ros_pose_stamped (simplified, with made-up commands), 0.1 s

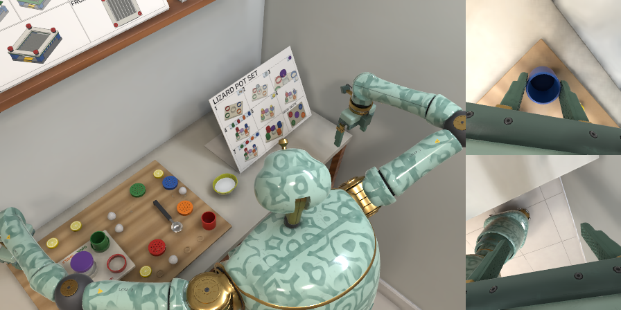R 305 -458 185, -1 1 -100, 0 -100 -1, 110. L 594 585 43, 13 12 -98, 69 -72 0, 48. Base. Camera -231 405 1199, 52 -37 -77, -58 -81 0
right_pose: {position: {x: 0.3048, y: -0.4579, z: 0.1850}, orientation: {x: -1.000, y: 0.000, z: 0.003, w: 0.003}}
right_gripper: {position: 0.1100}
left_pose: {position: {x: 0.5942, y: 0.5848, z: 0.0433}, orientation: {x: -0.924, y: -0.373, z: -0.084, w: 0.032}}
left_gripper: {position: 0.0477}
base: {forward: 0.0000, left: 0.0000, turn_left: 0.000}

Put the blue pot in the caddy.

right_pose: {position: {x: 0.3047, y: -0.4579, z: 0.1850}, orientation: {x: -1.000, y: 0.000, z: 0.003, w: 0.003}}
left_pose: {position: {x: 0.5938, y: 0.5848, z: 0.0432}, orientation: {x: -0.924, y: -0.373, z: -0.084, w: 0.032}}
left_gripper: {position: 0.0165}
